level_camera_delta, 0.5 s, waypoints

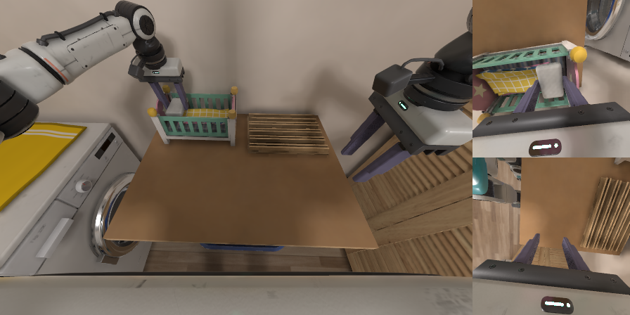R 265 285 206, 0 100 5, 3 -5 100, 60. L -223 344 514, 1 98 21, -100 0 3, 59. Base. Head 0 52. Camera 465, 0 79 62, 100 0 0

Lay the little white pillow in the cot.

R500500500 L499506500499499500491
